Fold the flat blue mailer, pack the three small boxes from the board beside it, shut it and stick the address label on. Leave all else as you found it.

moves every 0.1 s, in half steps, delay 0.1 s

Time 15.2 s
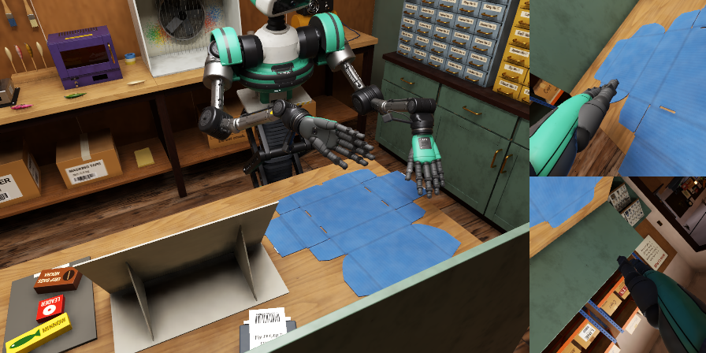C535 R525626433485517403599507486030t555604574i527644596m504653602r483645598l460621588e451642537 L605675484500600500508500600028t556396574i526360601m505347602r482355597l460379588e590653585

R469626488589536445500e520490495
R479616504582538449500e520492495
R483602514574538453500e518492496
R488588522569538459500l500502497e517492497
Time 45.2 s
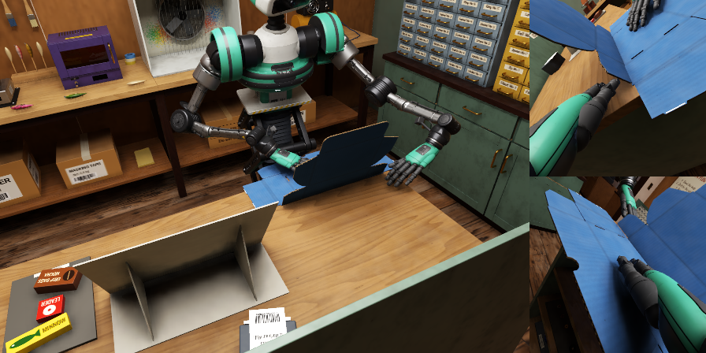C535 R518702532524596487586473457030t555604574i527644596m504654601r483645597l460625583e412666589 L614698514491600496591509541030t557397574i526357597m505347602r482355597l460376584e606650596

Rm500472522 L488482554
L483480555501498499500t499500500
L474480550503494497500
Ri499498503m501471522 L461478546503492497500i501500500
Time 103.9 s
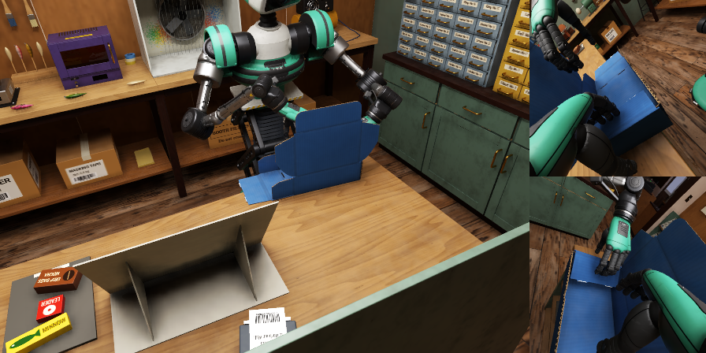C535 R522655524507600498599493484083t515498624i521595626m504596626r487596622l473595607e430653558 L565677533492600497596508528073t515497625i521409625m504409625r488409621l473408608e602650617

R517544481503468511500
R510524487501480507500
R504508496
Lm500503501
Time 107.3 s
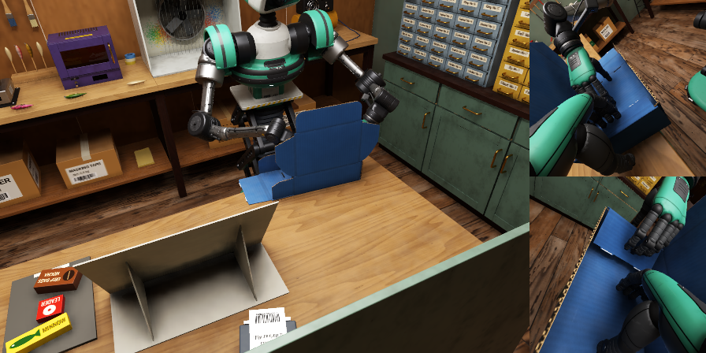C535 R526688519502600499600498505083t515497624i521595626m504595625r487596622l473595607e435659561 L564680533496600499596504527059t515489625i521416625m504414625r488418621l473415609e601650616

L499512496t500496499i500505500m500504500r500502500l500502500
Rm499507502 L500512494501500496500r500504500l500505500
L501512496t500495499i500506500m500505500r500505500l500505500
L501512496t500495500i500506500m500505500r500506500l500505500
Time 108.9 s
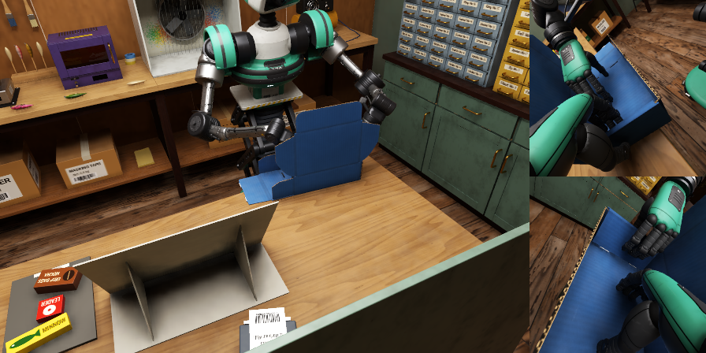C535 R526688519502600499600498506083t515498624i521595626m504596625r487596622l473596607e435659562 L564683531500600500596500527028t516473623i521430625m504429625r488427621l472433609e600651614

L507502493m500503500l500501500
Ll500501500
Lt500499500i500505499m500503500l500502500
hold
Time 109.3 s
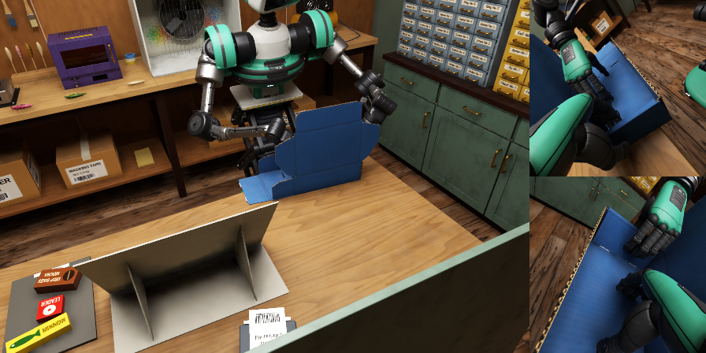C535 R526688519502600499600499505082t515498625i521595626m504596625r487596622l473596607e435659561 L564683531500600500596500527025t516471623i521431625m504431625r488427621l472434610e600650614

Rt502501500m498509501 Lt500498500i500506500r500501500
Lt500497499i500506499m500503499l500501500
Lt500496499i500507499m500504499l500501500
Lt500495499i500508498m500504499r500501500l500502500
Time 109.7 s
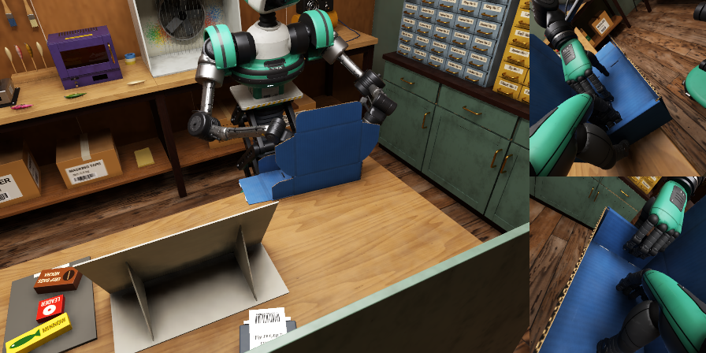C535 R526688519502600499600498506083t515498624i521595626m504596625r487596622l473596607e435659561 L564683531500600500596500527021t516468623i521433625m504433625r488428621l472436609e600650614

Lt500495499m500504499
Lt500494499i499508498m500504499r500501500
Lt500493498i499509498r500501500
Rt501501500 L506498494t500491498i499510498m500505499r500502500l500501500
L507492493t500490497i500511497
L507490493t501489497i500512497m501506499r500502500
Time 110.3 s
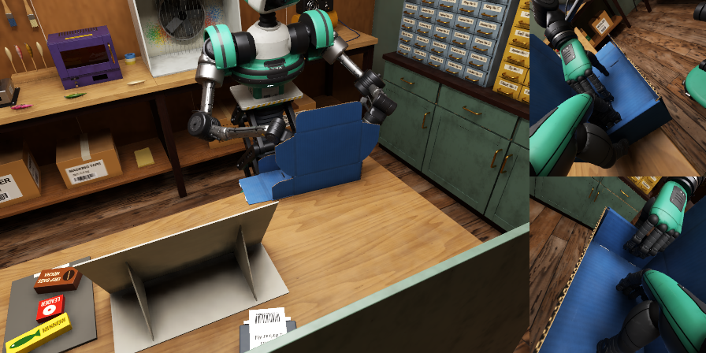C535 R526688519502600499600498506083t515498624i521595626m504596625r487596622l473596607e435659561 L564683531500600501596500527018t516466623i521434626m504433625r488430621l472438609e600650614

L507488493t501488496i500514496m501508498r500502500l500502500
Rt501500501 L507490496t501487495i499514496
Lt501485495i499515496m500509497r500502500
Lt501484495r500502500
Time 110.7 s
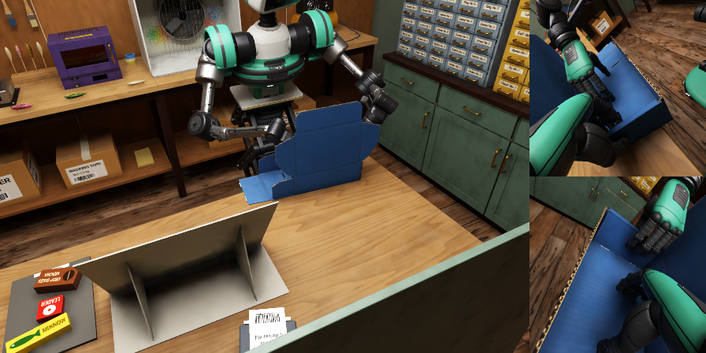C535 R526688519502600499600498506082t515498625i521595626m504596625r487596622l473596607e435659561 L565682531500600501596500527016t516465623i521435626m504434626r488432621l472439610e600650613

Lt501484494i499516495m500509496r500502499l501503499
Lt501483493i499517494m500510496r500502499
Rt500501500i500499500m500502501 Lt502482493r500502500
Rt500506500i500497500m500499500 L504494496t502481492i499518494
Rt500510501i500495501m500497501 L506488497497500500500t502479492m501510496l501501500
Rm500498501 L506482497t502478491i499519494r500502500
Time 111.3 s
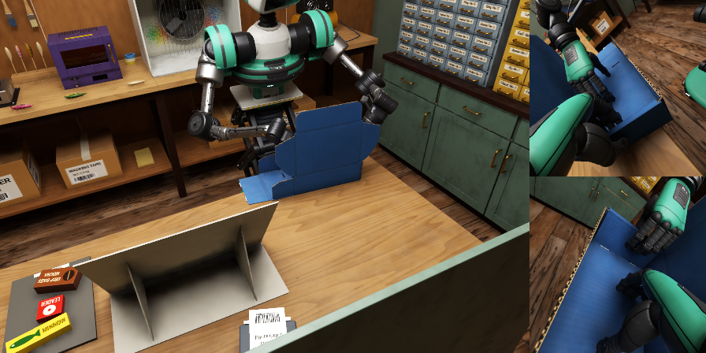C535 R526688519501600499600499505082t515498625i521594626m504595624r487596622l473596607e435659561 L565682531500600501596500527015t516465623i522435626m504435626r488435621l472440609e600650614

Rt500508501i500498500 Lt503476490i499521493m500512496r500503499
Rt500506501i500499500m500499501 L504490496t503475489l500502500
Lt503474488i498521492m500511496r500503499
Rt500504500 Lt503472487m501511496r500502500
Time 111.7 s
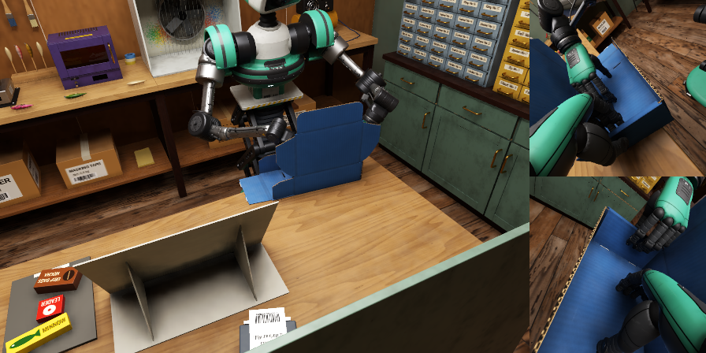C535 R527688519501600499600499505082t515498625i521594626m504595625r487596622l473596607e435659561 L565680531500600500596500527012t516465623i522437626m504437625r488438621l472442609e600649614

Rt500503500i499500500
Rm500500501 Lt504470485i498522491m501511495l501502499
R496526501t500504501i500499500m500497501r500493500l500495502 Lt504471486r500502500
R494502503t500510501i500496500m500496500 L504498496t503475489i498519493m500510496
R494470506t500517501i500492500m500494500r500494500 L504500496t502479491i498517494m500509497r500501500l500501500
R496428510t501517501i500492501m501493501 L503504497t502481492i498516494m500508497l500499500
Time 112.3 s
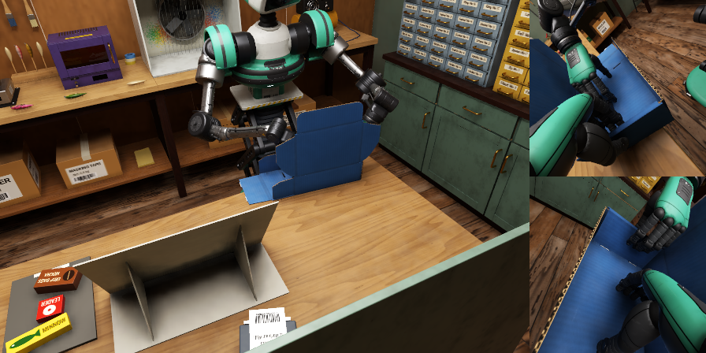C535 R526688519500600500600500505074t515504625i521591626m504593625r487590622l473591609e435658561 L565680530500600499596500527012t516465623i522438626m504438625r488438621l473443609e601649614

R498400516t501514499i500492500m500493500r500496500l500498500 L500506500t502482493i498514495m500507497
R501408521500504497500t501510498i500492499m500493500 L499508501t502483494m500506498
R502438520499508496500t499492499i500501499m500497500l499499500 L500510500t502484494i499512496
Rt499488500l499500500
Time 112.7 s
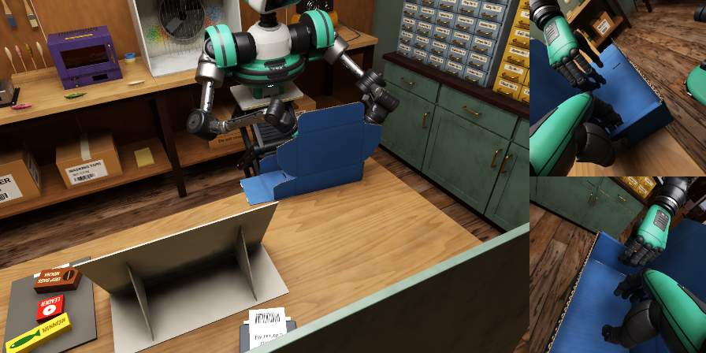C535 R526670523502600499600498503047t516521624i521581625m504585625r487586622l474586610e435655558 L565680530500600499596500527013t516466623i520438626m504438625r488438621l473442609e600649614

R501496501l499500500 Lt502485495
Ri500501500m500501500 Lm500505498
Rl500501500
Rl500501500 L501500499500500500500i500511497
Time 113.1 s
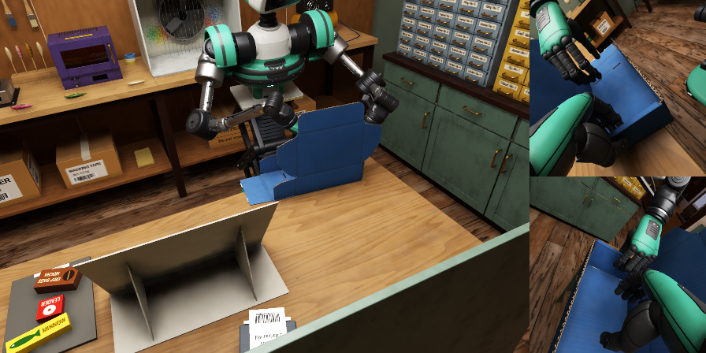C535 R526668524502600499600498502062t515508625i521585625m504585625r487586622l473583611e435655558 L565680530500600499596500527013t516466623i521438626m504438625r488438621l473442609e600650614

hold
Rl500501499 Lt503484495m500504499r500501500
hold
Rl500501500
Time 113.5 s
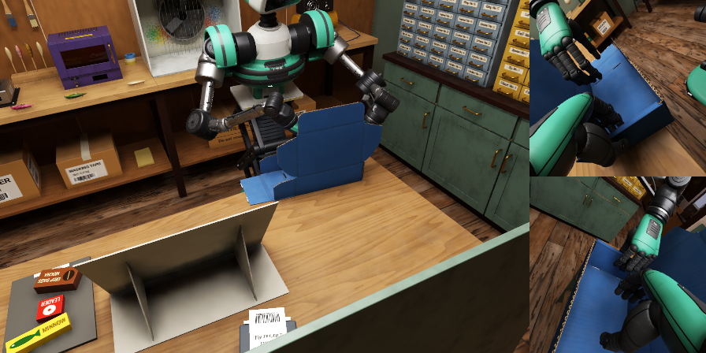C535 R526668523502600499600498502062t515508625i521585625m504586625r487586622l474582611e435655558 L566680530500600499596501527013t516466624i522438626m504438625r488439621l473442609e600649614

R500494500l499506498 L499504501
R501476504497502497500 L496512504
R504464513496508493500 L496520507501500499500
R509476524496520487500 L496522507
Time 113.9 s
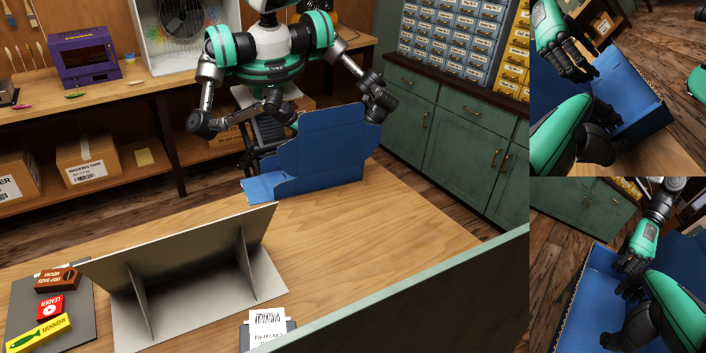C535 R527664525505600497600495500062t515508625i521585625m504586625r487586622l474585610e434654558 L565681530500600498596501527013t515467624i521439626m504438625r488439621l473442609e601650614

R514494534495528483500 L497524506
R516500540493532481500 Lt501485495m501505498r500501500
R516500540492532480500
R516500540493532479500
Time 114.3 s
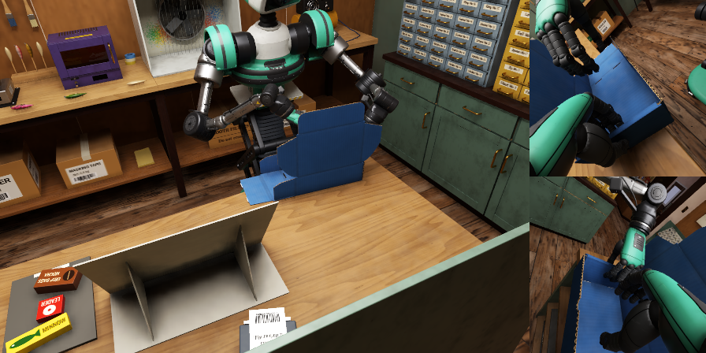C535 R530663532517598491596482479062t515508625i521585625m504586625r487586622l474585610e429661565 L565681530500600498596501527013t515468624i521439626m504439624r488439621l473442609e600650614

R518500541495532480500 L498522507503496500500
R518500541493532481500 L498520513503484500500
R518500541493532481500 L497520517503476500500
R519500543493532481500
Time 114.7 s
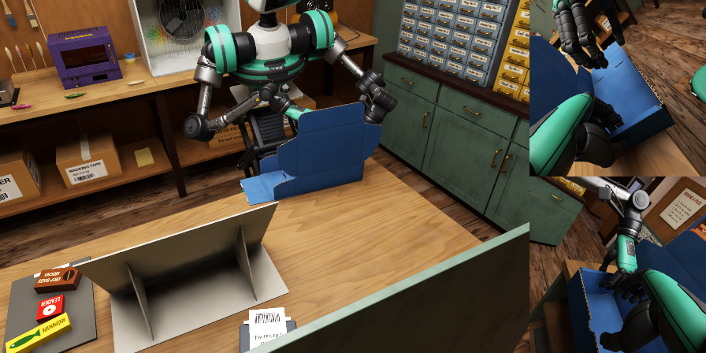C535 R533663539526595482587469461062t515508625i521585625m504586625r487586622l474585610e428666573 L565681531500600498594501534014t513468624i521440625m504439624r488438622l473441609e601651616

R519498543493532481500
R519500543492532480500
R516500537493528481500
R510500521496516490500
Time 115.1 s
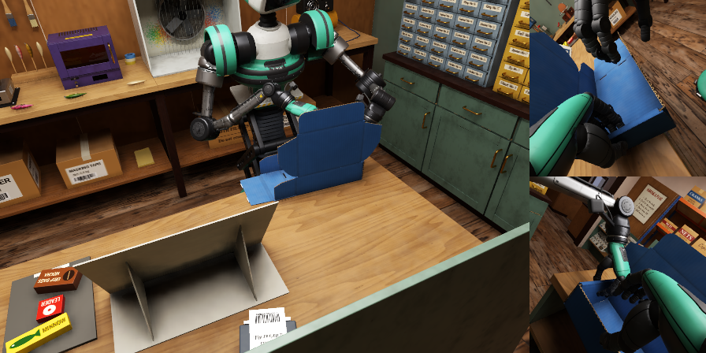C535 R537662549535589470568454443062t515508625i521585625m504586625r487586622l474585610e432675590 L565681532500600498593501538014t512468624i521441625m504439624r488438622l473441609e602651618

R504498504499506499500
hold
hold
hold
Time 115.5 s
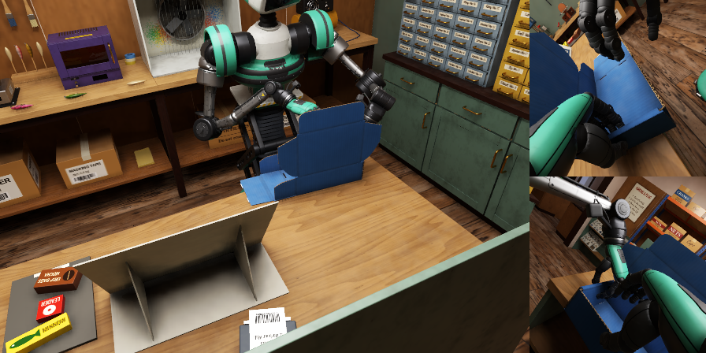C535 R538662550535588469566453442062t515508625i521585625m504586625r487586622l474585610e433676591 L565681532500600498593501538014t512468624i521441625m504439624r488438622l473441609e602651618

R523508503499512499500
R547514505496520496500 Lt504487496i499507497m500504499
R565526501490516493500 Lt504489497i500506498m500503500
R567536491486506488500 Lt504490498
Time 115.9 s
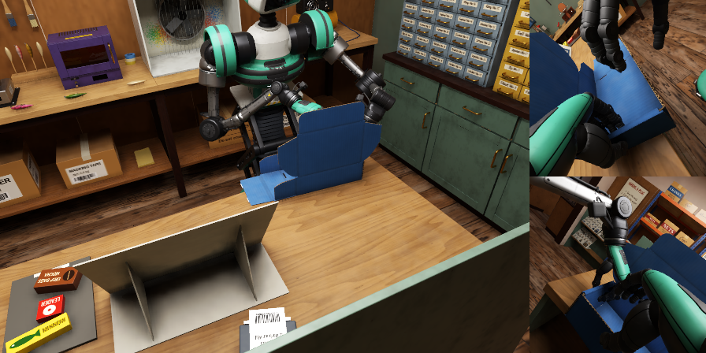C535 R545665550534586463559449437062t515508625i521585625m504586625r487586622l474585610e441678595 L565681532500600498593501538014t512469624i521441625m504439625r488438622l473441609e602651618

R557542487488502487500 Lt503491498i500505499r500501500l499500500
R543542487490500490500e506500497
R526540489e496498490 Lt503491498i499504499m500502499
R510538490 L503516506503498500500t503492498i500504499l501500500
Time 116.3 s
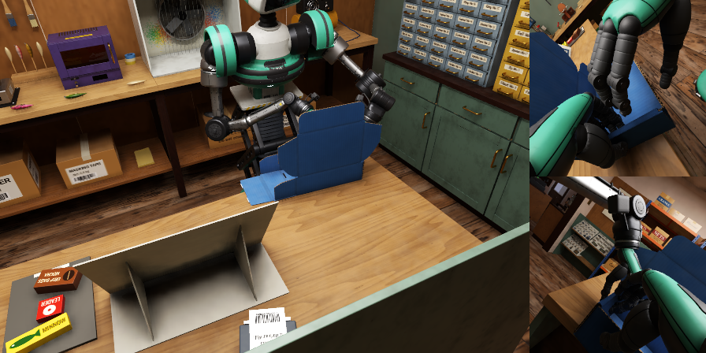C535 R555673547539581457555441441062t515508625i521585625m504586625r487586622l474585610e443678596 L564682532500600498593501538015t512469624i521440625m504439625r488438622l472441609e602652618

R503522494
hold
R500500500
hold
R501502499 Lt502492499m500502500
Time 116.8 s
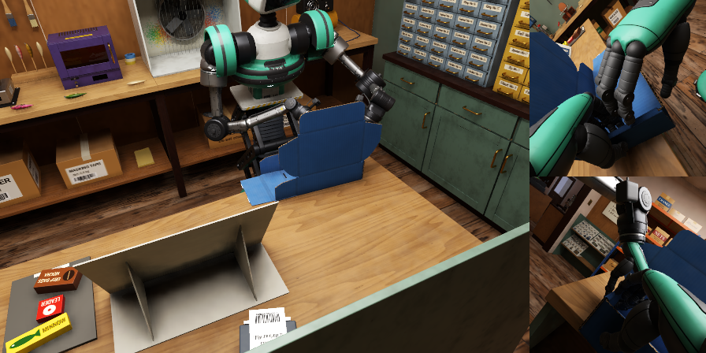C535 R555676546540581457555441441062t515508625i521585625m504586625r487586622l474585610e442678596 L565682532499600498592501538016t513470624i521440625m504438624r488438622l473440609e602652619

R501506499
R501512499
R500516500
R500518500
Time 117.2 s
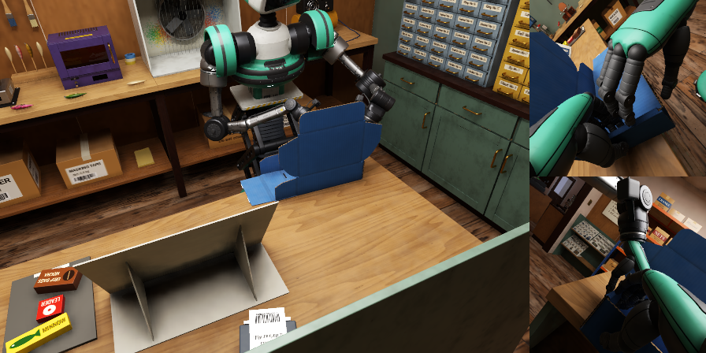C535 R555677546540581457555441441063t515508625i521587625m504586625r487586622l474585610e442678596 L565682532499600498592501539016t513470624i521440625m504438625r488438622l473440609e602652619

R501522499
R501524499i500496501
R503528497i500494501
R501530496i500491501
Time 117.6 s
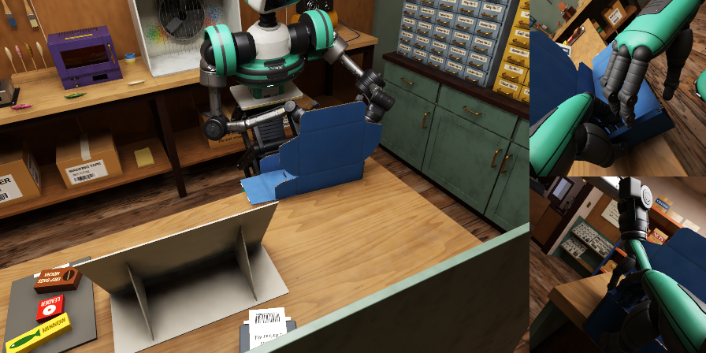C535 R555678547542579456554439442066t515508625i521592625m504586625r487586622l474585610e441678598 L565682532500600498592501539016t512470624i521440625m504438625r488438622l473440609e602652619

Ri501489501
Ri501487501
Ri501485501
Ri500483501
R503526494i500482501
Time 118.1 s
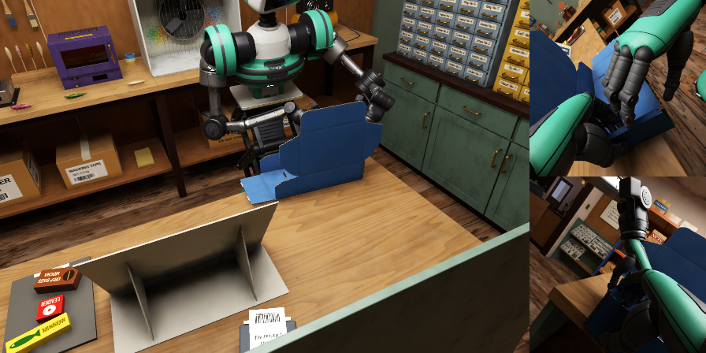C535 R555679547543578455553438442066t515508625i521593625m504586625r487586622l474585610e440679598 L565682532500600498592501539016t512470625i521440625m504438625r488438622l473440609e602652619

R503532494i500480501
R501536496i500479501
R501540496i500478500
R503544494i500476500
R503544494i500474500
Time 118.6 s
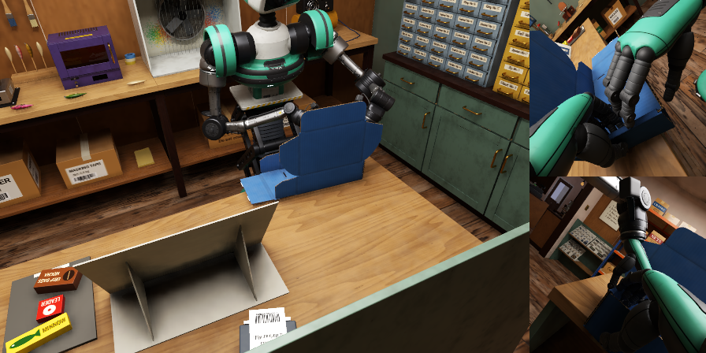C535 R555679547544577454552437443067t515508625i521594624m504586625r487586622l474585610e440679599 L565682532500600498592501539016t512470625i521440625m504438625r488438622l473440609e602652619

R502546493i500471500
R502546493i500469499l499503499
R502548493i500467499
Ri500466498
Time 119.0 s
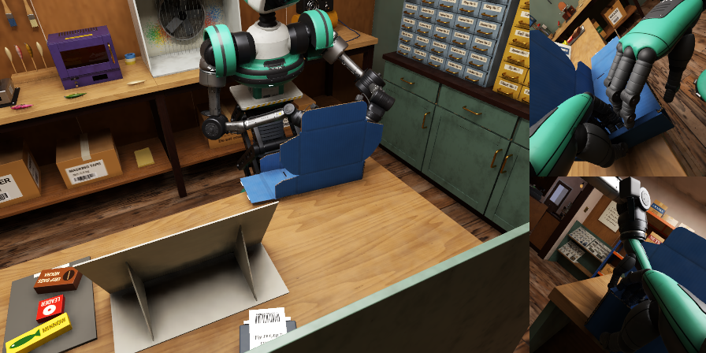C535 R555679547545577454552436444067t515508625i521595624m504586625r487586622l474585610e440679600 L565682533500600498592501539016t512470625i521440625m504438625r488438622l473440609e602652619

Ri500464498
Ri500462497
hold
R503544494i500462497 Lt504491498i499503499m500503499
R504522493
R503498492t500495500i500466498m500504500r500505500l499507498
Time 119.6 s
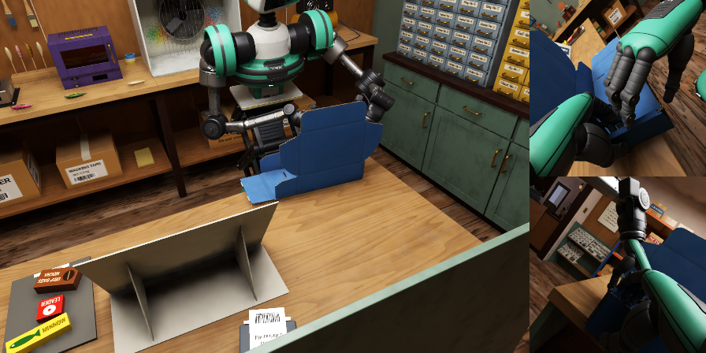C535 R555679547545576453551435444067t515508625i521594624m504586625r487586622l474584610e440679600 L564682533500600498592501539016t512470625i521440625m504438625r488438622l473440609e602652619

R497482486514496517500i500469498m500505500
R486474483515492519500l499507498
R469470474518486524500i499481498r500503500 L501512501
R458466465521482527500i500503500r499506499
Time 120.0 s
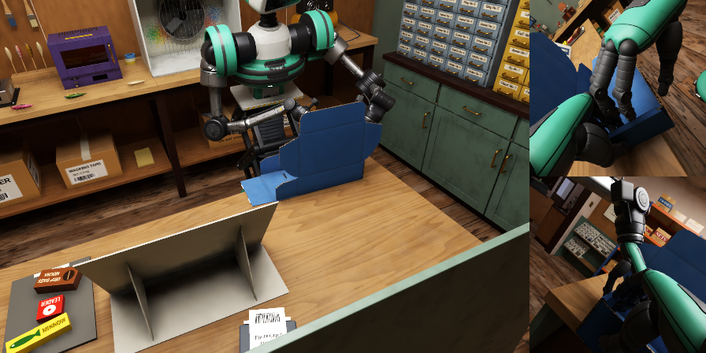C535 R553674545539583461559445441059t515504625i521565624m504590625r489586622l473591609e441677591 L565682532499600499592501539016t513470625i520439625m504438625r488438622l473440609e602652619

R455460462524480527500i500523502r498507499
R453460460522482526500t500503500m498501500r499501499l500498501e490460418
R453462457521482524500t500497500i500519500m498510500r500502500l500502499
R457470464521478524500t499494500i500514500m498511500r500505500l500505498
